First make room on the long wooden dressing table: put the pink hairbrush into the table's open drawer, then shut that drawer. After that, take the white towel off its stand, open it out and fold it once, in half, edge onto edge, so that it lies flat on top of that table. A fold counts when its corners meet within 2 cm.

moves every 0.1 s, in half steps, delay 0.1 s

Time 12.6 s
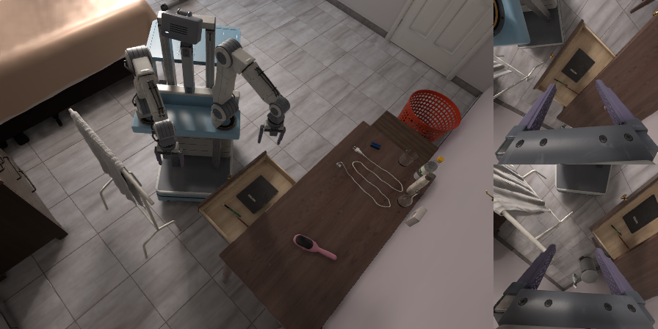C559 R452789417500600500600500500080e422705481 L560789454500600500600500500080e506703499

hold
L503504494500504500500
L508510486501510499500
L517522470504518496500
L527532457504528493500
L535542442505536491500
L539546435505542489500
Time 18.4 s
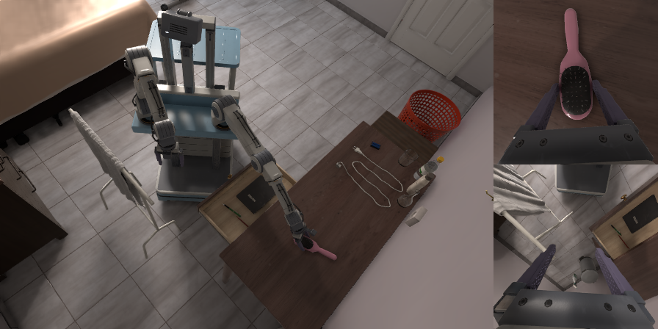C559 R452789417500600500600500500080e422705481 L620874361545587479458500409067e552793431

L500500500500500500490
L500500500500500500490
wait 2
L500498500
L496486502
L494470503
L490450505
L486440506
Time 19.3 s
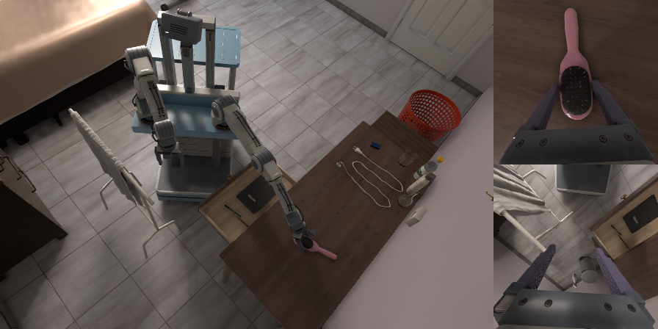C559 R452789417500600500600500500080e422706481 L620873361546587479458500409067e552790431

L486442506
L489450506
L493470504
hold
L499494501
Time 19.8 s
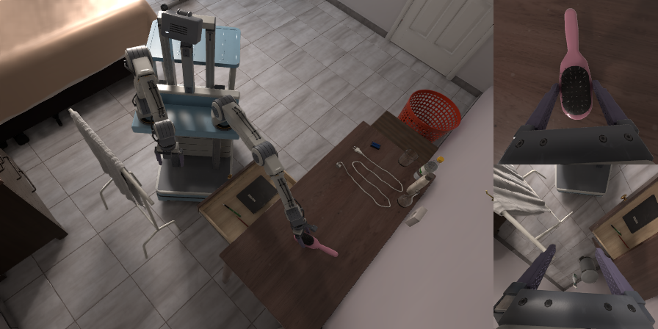C559 R452789417500600500600500500080e422705481 L617862362545587479458500409067e552775431

hold
L500498500
hold
L495500506500498500500
L485500516500494500500
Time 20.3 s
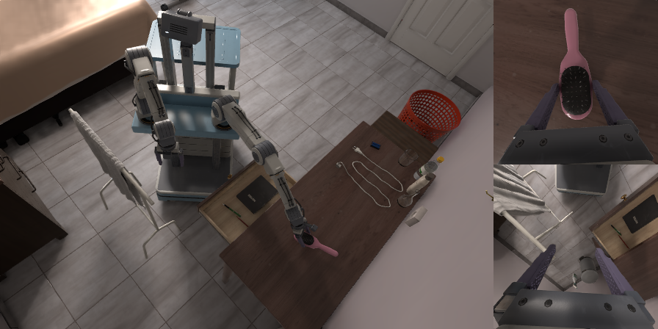C559 R452789417500600500600500500080e422705481 L617862362545587479458500409067e552775431

L470500529500488500500
L453498547500482500500
L438498563500478500500
L430498574500476500500
L425498583500472500500
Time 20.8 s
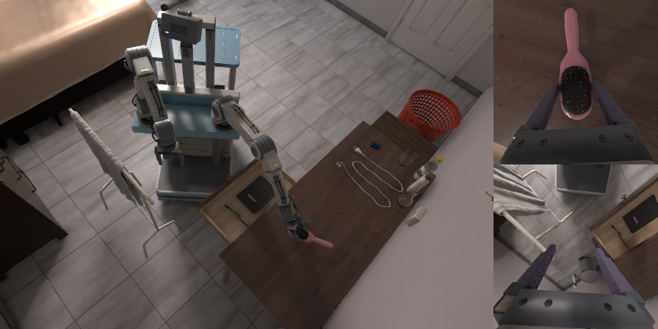C559 R452789417500600500600500500080e422705481 L609862370548586484467500406067e549765431

L419500586500470500500
L414500592500468500500
L408500598501466501500
L404500605501464501500
L401500608500462500500
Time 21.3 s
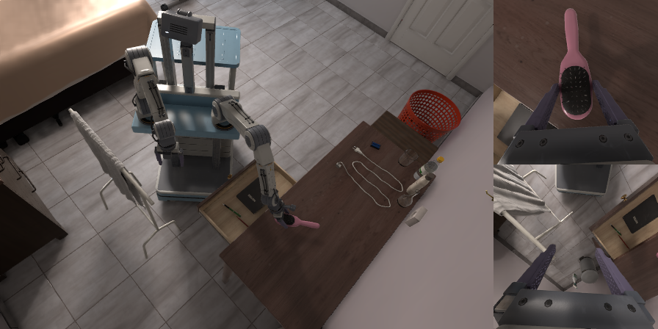C559 R452789417500600500600500500080e422706481 L592862388550586494488500401067e541750433

L400500609500462500500
L399500611500462500500
L397500609500462500500
L399500611500460500500
L399502611501460501500
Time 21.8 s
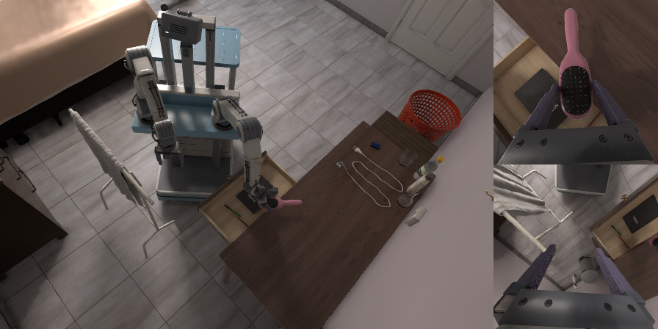C559 R452789417500600500600500500080e422706481 L570862412550586508516500401067e529739435

L399506611501460501500
L406524603501462501500
L417556592500466500500
L437590567500476500500
L460616542500486500500
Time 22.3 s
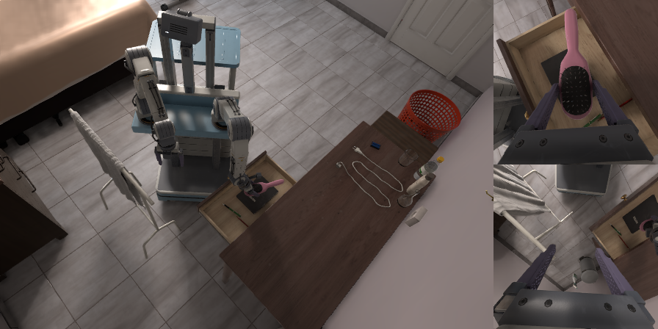C559 R452789417500600500600500500080e422705481 L552869432546586520539500408067e520741431

L481622520
L492616509
L497596503
L499572501
L500554500
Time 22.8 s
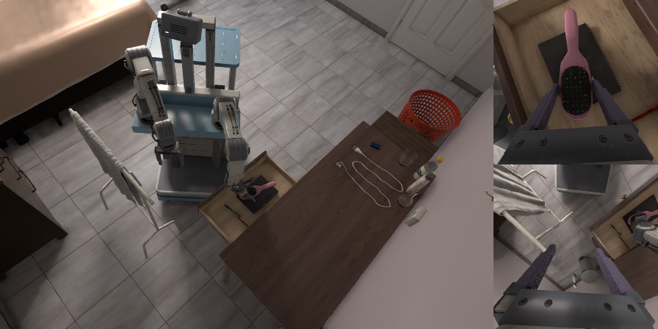C559 R452789417500600500600500500080e422705481 L549889434546586521542500409067e520759422

L500542500
L500532500500500500513
L500520500
hold
hold
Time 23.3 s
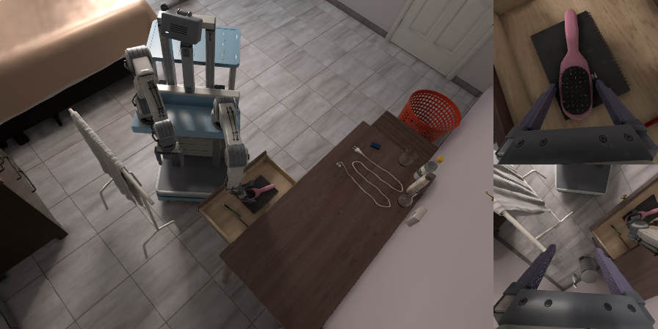C559 R452789417500600500600500500080e422705481 L549897434546586521542500409080e521768420

hold
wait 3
R486502509500506500500 L497480500
R472504518500514500500 L493456499
R449506531500526500500 L487420496497500500500
R431510542500534500500 L480396495496502499491
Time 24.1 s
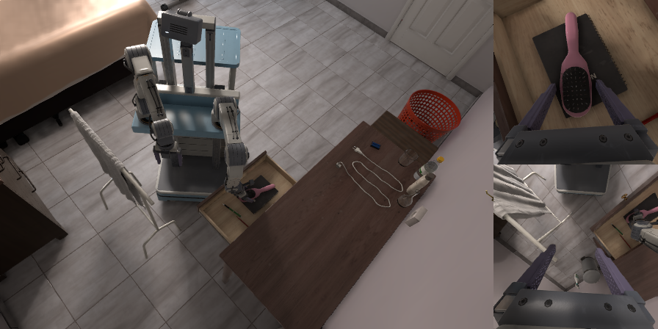C559 R448790419500600500600500494080e420705484 L548891434546587521542500409080e519763421

R415512552500540500500 L462390503498508496500
R408514557500544500500 L441400513501518493483
R406514559500546500500 L422430525505528489500
R403514560500548500500 L410458534509536484485
R403514560501548501500 L405482540509542481500
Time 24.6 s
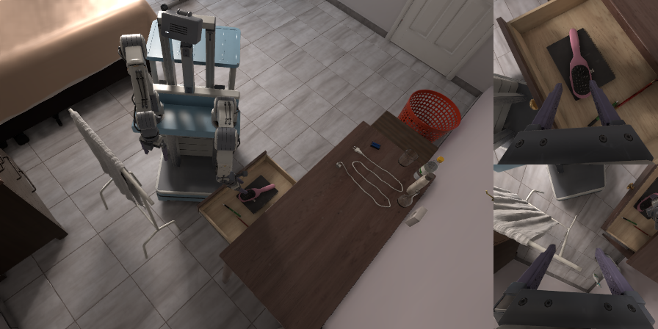C559 R430793430501600500593499464080e414703497 L536874437553584515529499404039e503747426

R401514558501548501500 L402492543508544480485
R401516555501548501500 L402498545505546483500
R401516553501548501500 L402500545502546483485
R401516550501546501500 L404502544500546486500
R401516547501546501500 L408508542498546487492
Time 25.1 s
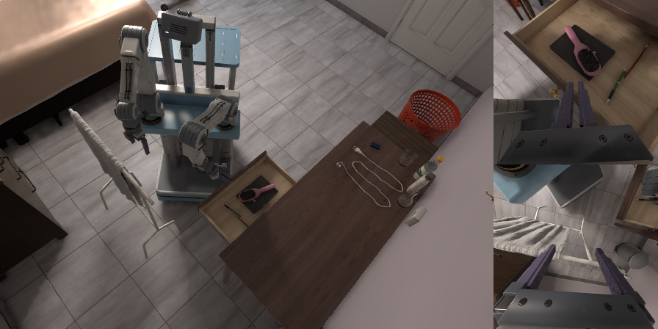C559 R410796441501600501576500435080e414704509 L516873445565576498498500400008e467753434

R401516547503546500500 L419536536498542490500
R400516548503548500500 L436568530498534490500
R400514548501548501500 L464600515498522493500
R401514553502548504500 L490612502501510496500
R403514557502548504500 L517600485
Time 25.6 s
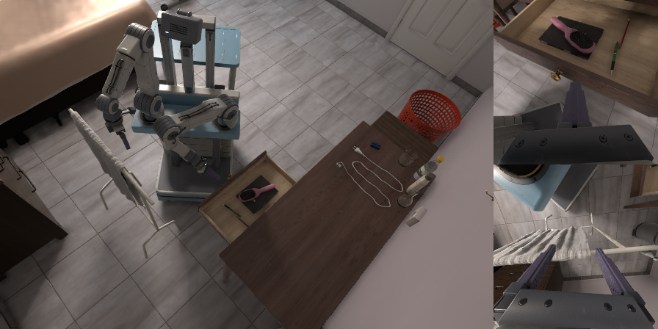C559 R392799450502600501553500415080e418704510 L505884451568571483476499403000e445766447

R404514561500546503495 L532574472
R407512564500546503500 L544544462499500499500
R410512566501546501495 L551522452497502497500
R410514569501548501500 L560508442497506494500
R410514569501548501497 L573504428495510490500
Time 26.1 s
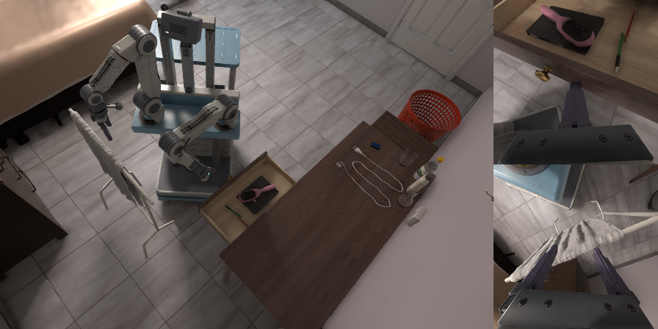C559 R373801462501600501523500403071e421704506 L512896444569570482476500403000e450781438

R410514569500548503500 L581502420495512487500
R410514569500548503496 L587500417494514486500
R409514568500546503500 L589500411492516485500
R407514567501546501497 L589500411492518482500
R404514567501546501500 L591500409492518482500
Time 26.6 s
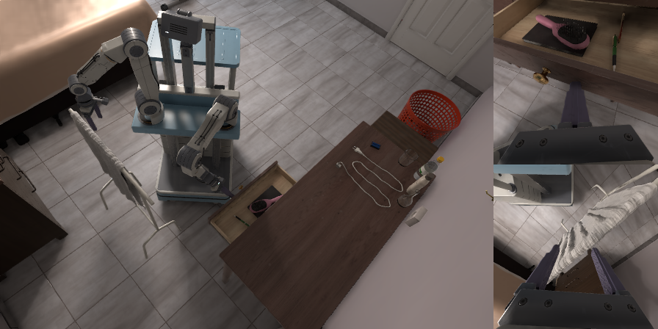C559 R353805478501600500486500401061e412703498 L530896426573562472466499406000e475787423

R403514565501548501496 L589500411492518482500
R404514564500548503500 L591500409491518483500
R403514562500548503497 L589500411492518482500
R404514561501548501500 L588500410492518482500
R403514560501546501497 L586500411492516482500
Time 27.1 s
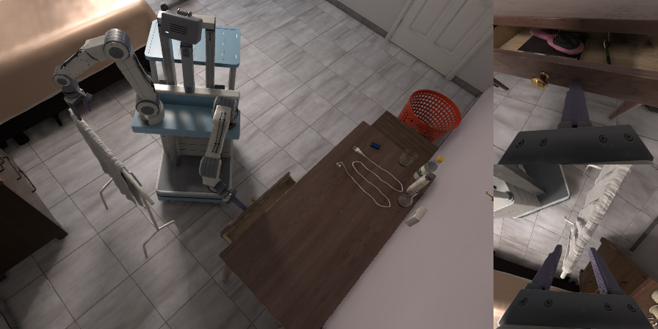C559 R335807489501600499457500410054e399704497 L547896410576552461455499411000e494791418

R407514558501546501500 L582500415492514485500
R414514554501542501500 L574500424495512487500
R431512545501534501500 L560500439497508492500
R449508531501526501500 L545500452498506493500
R471504519 L536500462
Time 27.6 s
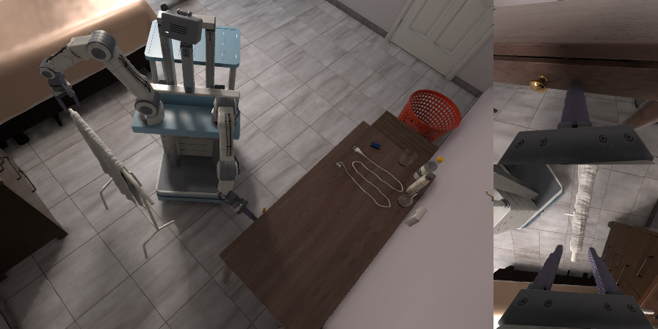C559 R318810500501600500433500426051e383709499 L562897395577543453447500415000e513796417

R486502509 L530500468
L529500469
L526500472499502501500
L519498480
hold
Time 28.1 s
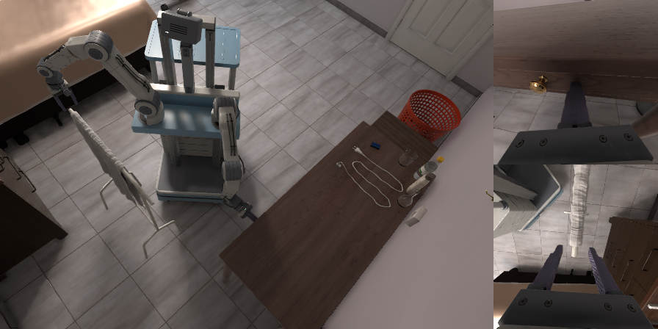C559 R315810502500600500429500429051e379711500 L567897389576543451446501416000e519796418

hold
hold
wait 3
R503498497
hold
hold
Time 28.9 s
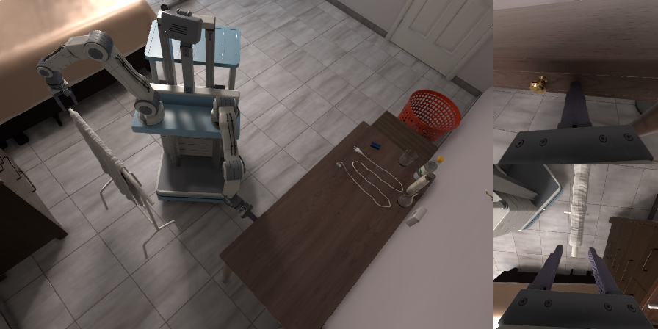C559 R315810502500600500429500429051e380710500 L567897389576543451445501416000e519796418

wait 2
L499496499
L481494512
L450488538
L420484565
R500500500 L402474578501500501500
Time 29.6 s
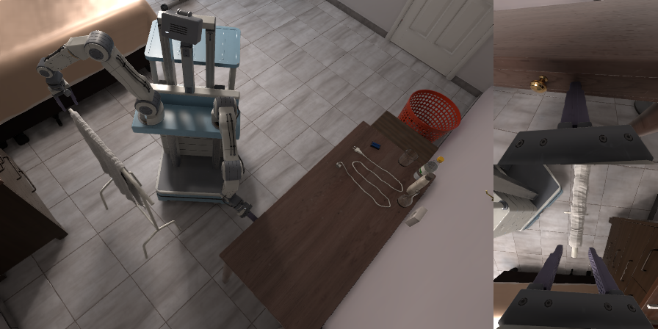C559 R316810502500600500430500429051e380710500 L565896391576542451446500416000e517795418

L393462578504500504510
L390444567509502508508
L391428554512502514500
L395414541516504518504
L398406533518504522508
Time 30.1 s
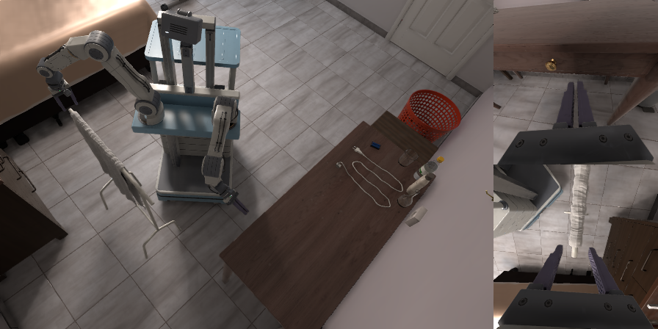C559 R315810502500600500429500429051e380710500 L544887405573547451444501417006e494786417

L399402529520504522500
L399400526522504523505
L399398523522504523500
L399398523523504525504
L399398523522504523500
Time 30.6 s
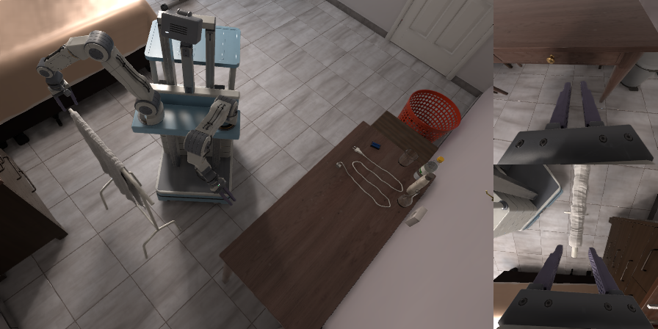C559 R315810502500600501429500429051e380710500 L523867410564564456442503419019e479754428

L399398523521506525505
L399400523519506526500
L399400523518508525504
L399402523515508525500
L400404521515508525505
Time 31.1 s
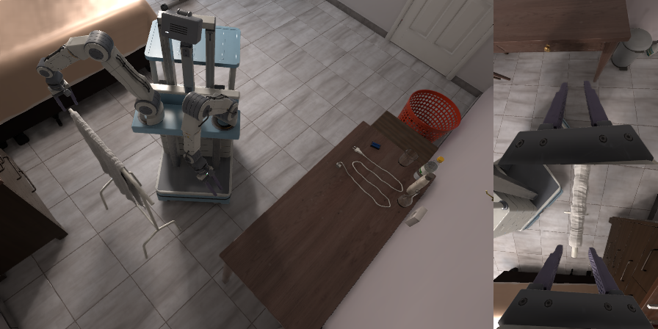C559 R315810501500600501429500429051e380710500 L503847415550579464438504422032e479725451

L400406521513508524500
L397406522513508524504
L395406524515506525500
L390408526518506525505
L383414528521506525500
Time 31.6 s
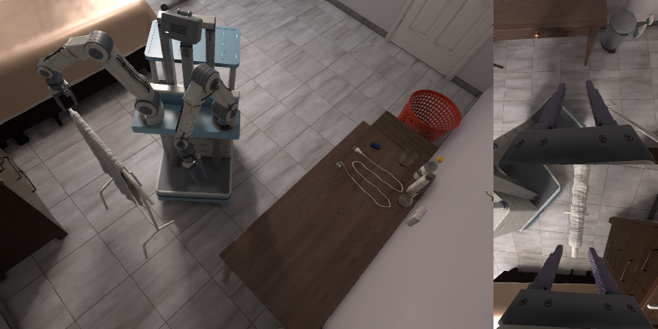C559 R315810502500600501429500429051e380710500 L482827419535589469434500425041e486710472

L376420529522506526504
L369428531523506525500
L365436530523506525500
L361448528522506521500
L359460527519504518500
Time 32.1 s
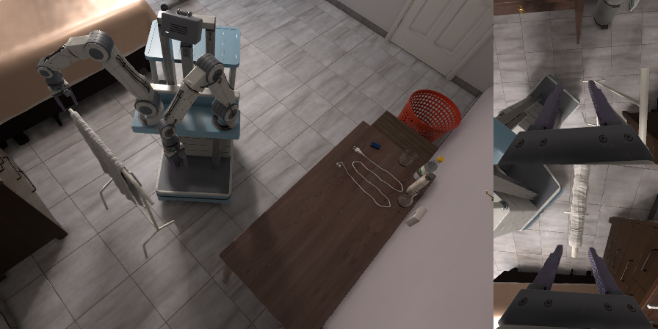C559 R315810502500600500429500429051e380710500 L455810425516597483430499428050e487708479

L357474527515504514500
L357484527512502511500
L355496528510502510500
L357504527509500508500
L357512527507500507500
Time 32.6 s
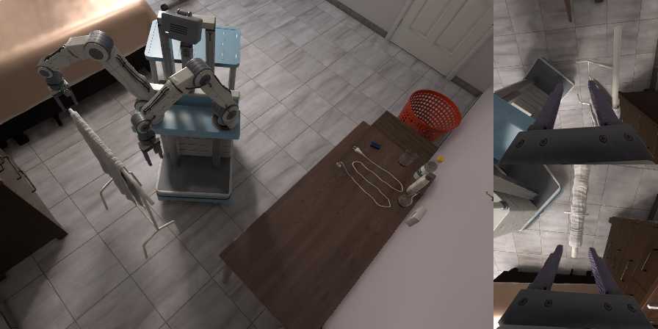C559 R315810502500600500429500429051e380710500 L429805430508599492429500430050e476712476

L357514527507500507500
L357516527507500507500
L357516527506500508500
L361516525506500508500
L371516524504500507500
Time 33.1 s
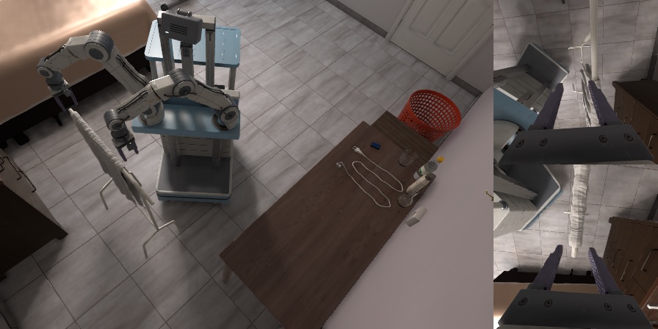C559 R315810501500600500429500429051e380710500 L396808436504600497429501429050e454728471

L395512522504500507500
L421510517
L452504510
hold
hold
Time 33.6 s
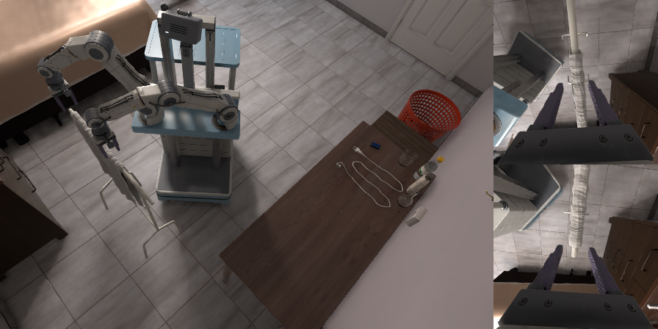C559 R315810501500600500429500429051e380710500 L378810439501600500429500430050e444739470

hold
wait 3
R499500501
R497500503
hold
hold
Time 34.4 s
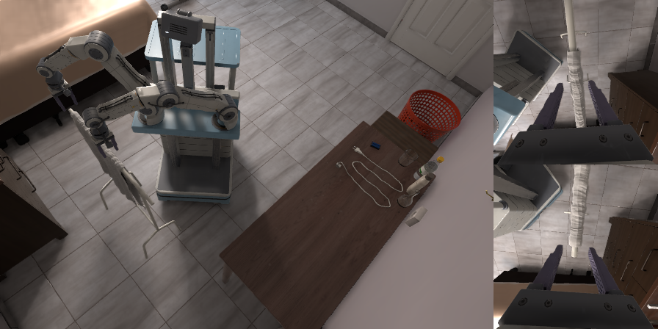C559 R315810502500600500429500429051e380710500 L378810439500600500429500430050e444739470

hold
R500518500 L500518500
R500538500 L500536500
R501564501 L501562501
R501580501 L499576501
R501580501 L500578503
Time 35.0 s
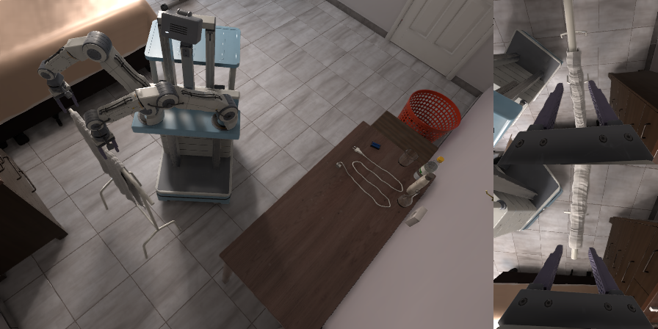C559 R315815502500600500429501429051e377712500 L378815439500600500429500430050e444740470

R503572503 L502570504
R504558504 L506556505
R509546508 L509544508
R512530514 L513528512
R517518516 L516514515
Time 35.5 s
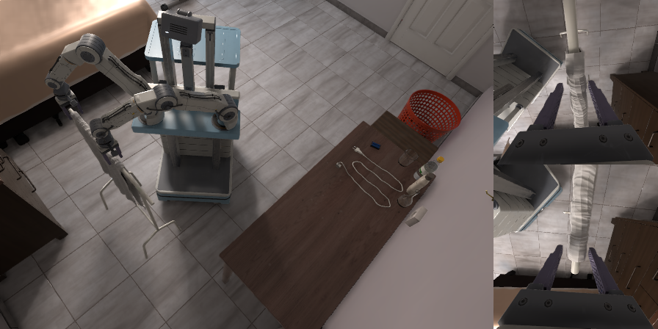C559 R316829503500600500429500429051e370716501 L379829440500600500429500430050e442743470

R513514512 L513510512
R507518507 L507514507
R504524504 L504520504
R501524501 L501522501
R501516501 L501524501
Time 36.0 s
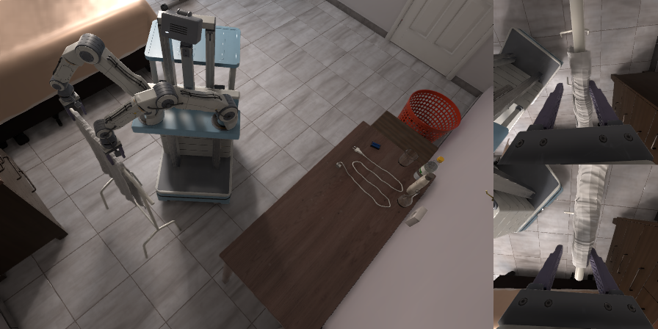C559 R318834505500600500429500429051e368717502 L380832442500600499429499430050e443741470

R500508500500500500497 L500522500501500499497
R494504495500500500496 L496514496500500500496
R488502489 L490508490
R484500485500500500497 L487504485500500500497
R484500485 L485500483
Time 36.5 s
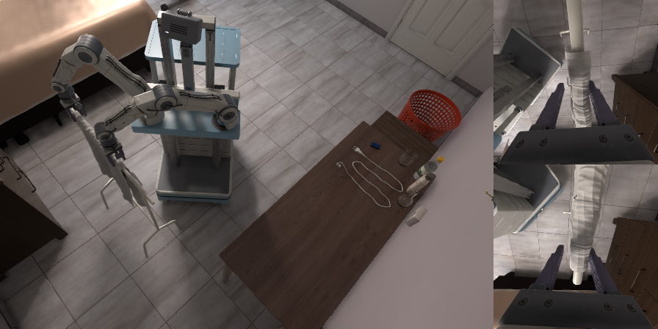C559 R317836504500600500429500429044e367718501 L380836441500600500429500430043e441744469

R490500488500500500497 L490500488500500500497
hold
R497498497500500500497 L499500499500500500497
hold
R500500500499500501497 L500498500500500500497
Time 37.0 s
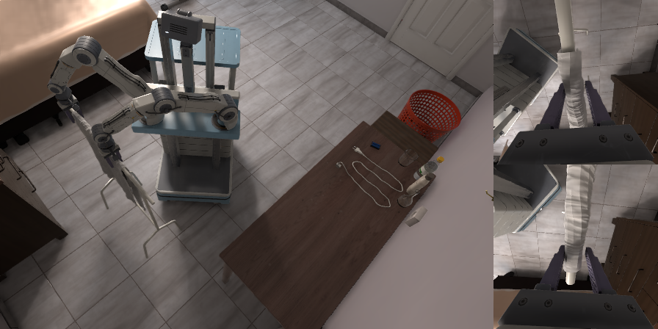C559 R315836502500600501429500429038e366718500 L378836439500600500429500430037e440746469

R500500500
R500500500500500500497 L500500500500500500497
L500500500
R500500500500500500497 L500500500500500500497
hold
